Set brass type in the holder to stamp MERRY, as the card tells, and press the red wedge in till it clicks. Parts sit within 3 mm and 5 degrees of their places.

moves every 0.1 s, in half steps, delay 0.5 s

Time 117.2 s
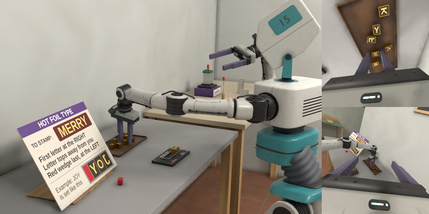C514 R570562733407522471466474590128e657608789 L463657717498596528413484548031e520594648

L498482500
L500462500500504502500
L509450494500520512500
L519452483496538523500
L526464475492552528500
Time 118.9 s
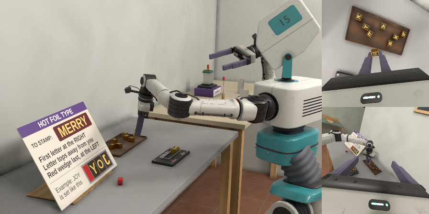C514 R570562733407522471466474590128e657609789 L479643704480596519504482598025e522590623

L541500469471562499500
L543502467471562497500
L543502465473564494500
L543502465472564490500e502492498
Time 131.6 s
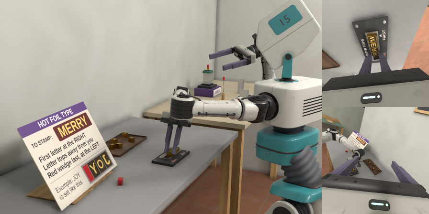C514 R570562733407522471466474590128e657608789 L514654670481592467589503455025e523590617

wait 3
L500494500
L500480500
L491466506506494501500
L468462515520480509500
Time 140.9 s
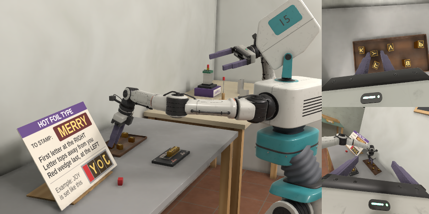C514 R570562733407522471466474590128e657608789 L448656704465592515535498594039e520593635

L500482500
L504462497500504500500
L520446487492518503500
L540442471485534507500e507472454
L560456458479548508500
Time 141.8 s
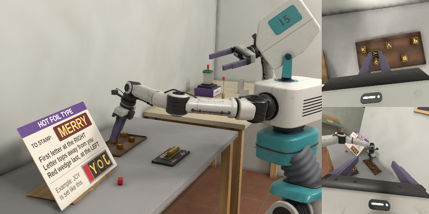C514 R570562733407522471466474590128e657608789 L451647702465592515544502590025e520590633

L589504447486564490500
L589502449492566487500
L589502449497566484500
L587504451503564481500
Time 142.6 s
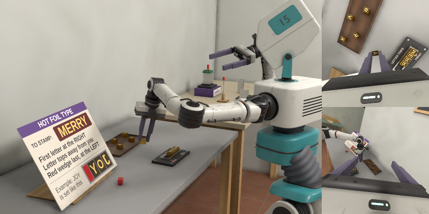C514 R570562733407522471466474590128e657609789 L488643679481596520598516515025e530593601

L534516484508524489500e516516485
L515510493505510495500
L504504497502502498500
hold
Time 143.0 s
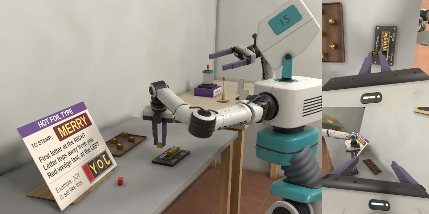C514 R570562733407522471466474590128e657608789 L506644669506595529595503470025e539597589

hold
hold
hold
L500508498500502500500
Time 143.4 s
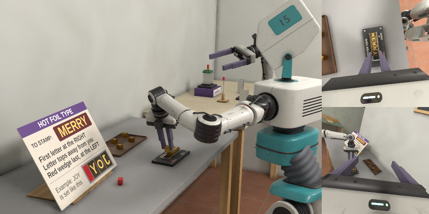C514 R570562733407522471466474590128e657608789 L512647666518593533589499455025e544601584

L500518498
L500522498
L500520500
L500516500500500502500
L500514502
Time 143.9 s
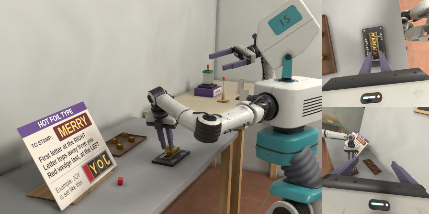C514 R570562733407522471466474590128e657608789 L512647666518593533590499455025e543601584

L502512502
L502508502
L500506502
L500504502
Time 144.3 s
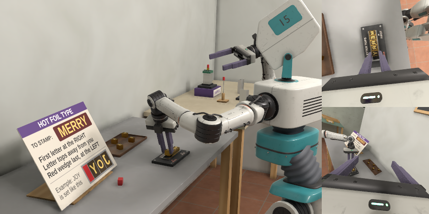C514 R570562733407522471466474590128e657608789 L512651666518593533589498455025e544601584

L500502502
hold
hold
hold
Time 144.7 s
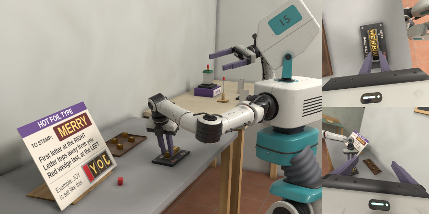C514 R570562733407522471466474590128e657608789 L513654666518593533589499455025e544601583

hold
L500502502500500500514
hold
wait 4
L500488498
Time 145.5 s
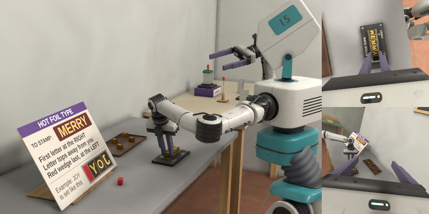C514 R570562733407522471466474590128e657608789 L513654666518593533589499454025e544601584

L499470496
L487460482494508511500
L465462457485520531500
L446472432479530544500
L433482416475538547500e516510487
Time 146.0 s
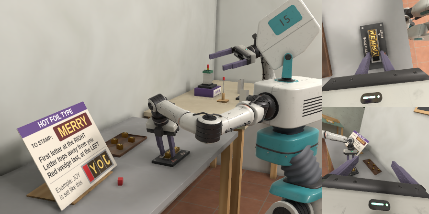C514 R570562733407522471466474590128e657608789 L513654666518593533589499454039e544601584

L428492408473542545500e518514487
L428498405470546539500e523512482
L429500402471546531500e525510482
L429498404473546523500e525506482
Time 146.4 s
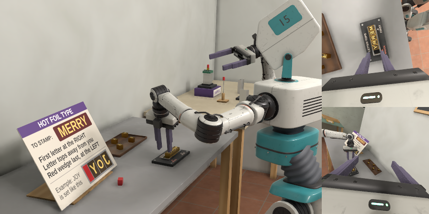C514 R570562733407522471466474590128e657608789 L507646660506597525583509445039e544600584

L430500406474546516500e522504484
L432502406477548510500e514500490
L434506409482548503500e507498495
L437512415485546496500e491494506
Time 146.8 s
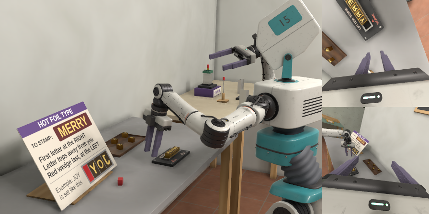C514 R570562733407522471466474590128e657609789 L492644639480598507556517419039e549603580

L448518432491538493500e484496511
L465524459495524495500e487492508
L480522479498512498500e491496506
L493510493498506500500e494498503
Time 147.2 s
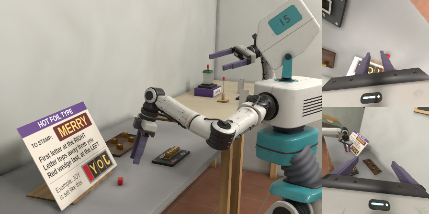C514 R570562733407522471466474590128e657608789 L477644618471596500521506402039e554604576

hold
hold
L500502500500498500500
hold
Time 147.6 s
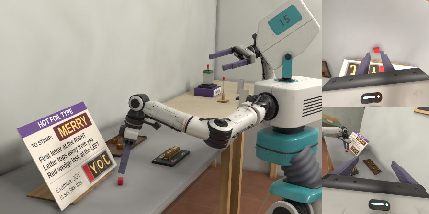C514 R570562733407522471466474590128e657608789 L467649605476597501497500400039e551603578

hold
hold
L498512498
L493526495
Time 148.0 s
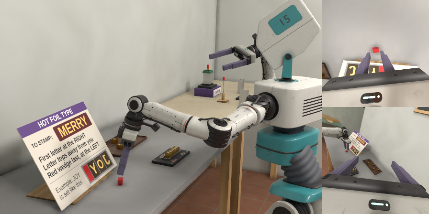C514 R570562733407522471466474590128e657608789 L467649605476597501495500400039e551603578

L491532495
L492530499
L494522501
L496516499
hold
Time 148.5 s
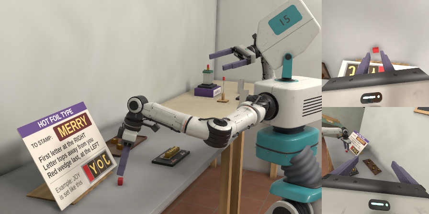C514 R570562733407522471466474590128e657608789 L467650605476597501496500400039e551603578

hold
hold
L500500500500500500476
hold
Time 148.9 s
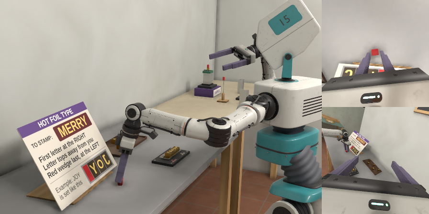C514 R570562733407522471466474590128e657608789 L465657605476597501496500400039e551602578

hold
hold
hold
hold
hold
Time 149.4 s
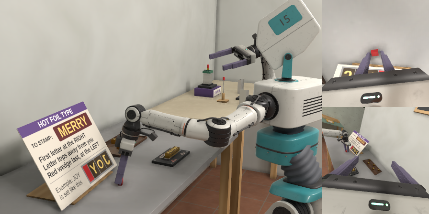C514 R570562733407522471466474590128e657608789 L465658604476597501496500400039e551602578

hold
L500480502
L503458506500496500500
L518444525503484504500
L534442549507470507500e509510494
L552458568510460509500e509514494
L562478581511454506500e506508497
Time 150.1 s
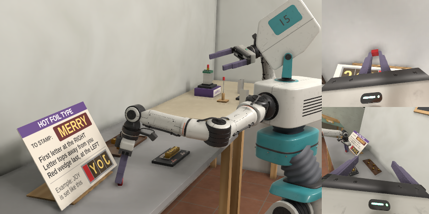C514 R570562733407522471466474590128e657608789 L465658604476597501496500400025e551602578

L567492586511452502500e496502503
L567500588508452499500
L570502590508452497500
L572502590505452495500
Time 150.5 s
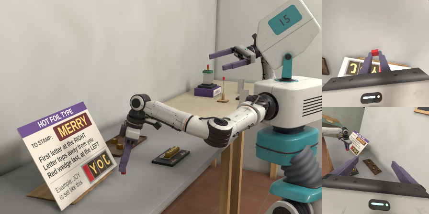C514 R570562733407522471466474590128e657608789 L469647610472596500508502400025e552603578

L573502587503452491500
L573504587500450488500
L573506583498450486500
L567510576494454487500
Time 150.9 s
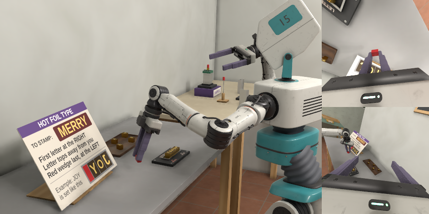C514 R570562733407522471466474590128e657608789 L483643629469595496543510410025e551603578

L550516557494466491500
L532520535497478492500
L515514516
hold
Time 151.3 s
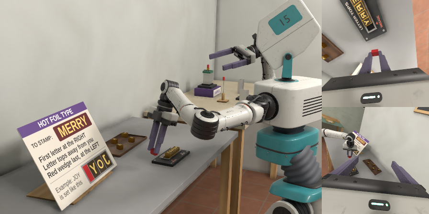C514 R570562733407522471466474590128e657608789 L498644648477596487573509433025e539597589

hold
L500500500
hold
hold
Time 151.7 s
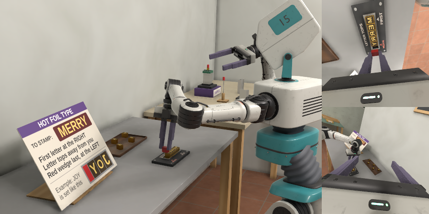C514 R570562733407522471466474590128e657608789 L510647661488597478589500455025e529593602

L500508500
L500516498
L500520498
L500522500
L500518500
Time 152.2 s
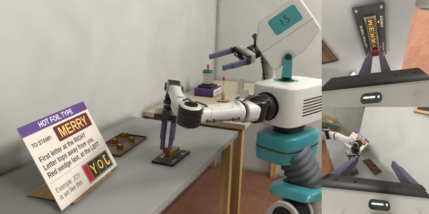C514 R570562733407522471466474590128e657608789 L510648661489597478589500455025e529593603

L500514500
L500512500
L500510500
L500510500
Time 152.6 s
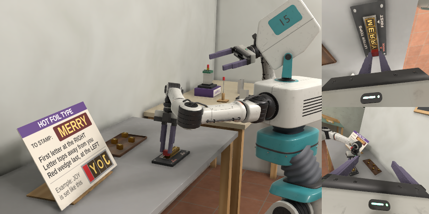C514 R570562733407522471466474590128e657608789 L510651661489597478589500455025e529594602

L500510500
L500514500
L500516500
L500518500
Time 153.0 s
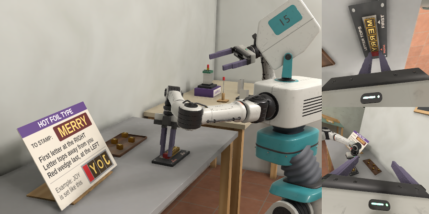C514 R570562733407522471466474590128e657608789 L510654661489597478589500455025e530594602

L500520500
hold
hold
hold
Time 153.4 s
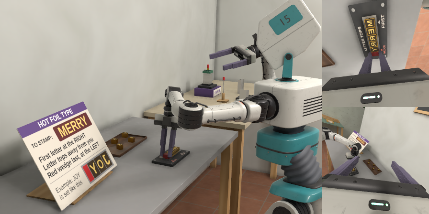C514 R570562733407522471466474590128e657608789 L510655661489597478589500455025e530595602

hold
hold
L500512500
L500504500
L500500500
L500498500
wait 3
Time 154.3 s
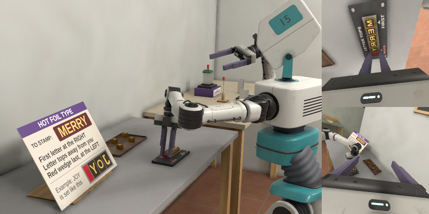C514 R570562733407522471466474590128e657609789 L510655661489597478589500455025e530595602

hold
hold
L500498500500500500520
hold
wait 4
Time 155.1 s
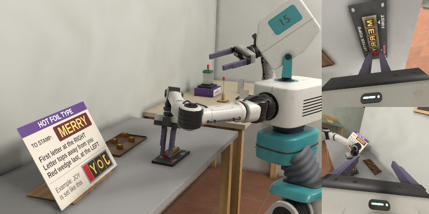C514 R570562733407522471466474590128e657608789 L510655661489597478589500455025e530595602

L500490500500500500525
L500474500
L494450503503502504500
L483428507509502507500
L470418513516502510500
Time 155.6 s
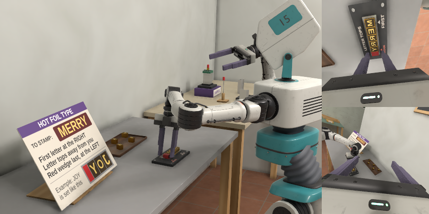C514 R570562733407522471466474590128e657608789 L510655661489597478589500455045e530595602

L460420517520502513500
L462432514518502511500e507486493
L469448509511502508500
L481468507507500505500
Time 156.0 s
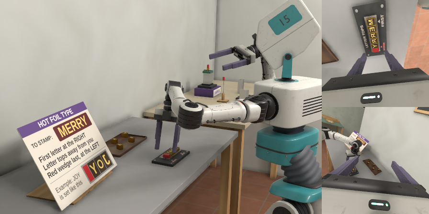C514 R570562733407522471466474590128e657608789 L509646662487597480589503454070e530594602

hold
hold
hold
hold
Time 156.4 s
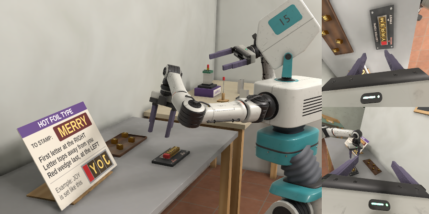C514 R570562733407522471466474590128e657608789 L501630665479598494588516454070e531591600

hold
hold
hold
hold
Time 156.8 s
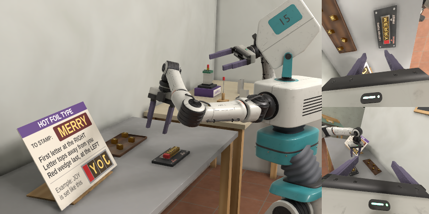C514 R570562733407522471466474590128e657608789 L499627665477597496587518455070e531591601

hold
hold
hold
hold
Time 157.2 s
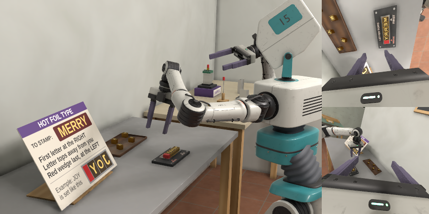C514 R570562733407522471466474590128e657608789 L499627665477597496587518455070e531591601

hold
hold
hold
hold
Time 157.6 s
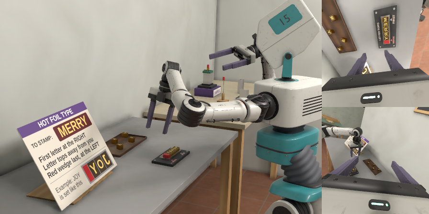C514 R570562733407522471466474590128e657608789 L499627665477597496587518455070e531591601

done
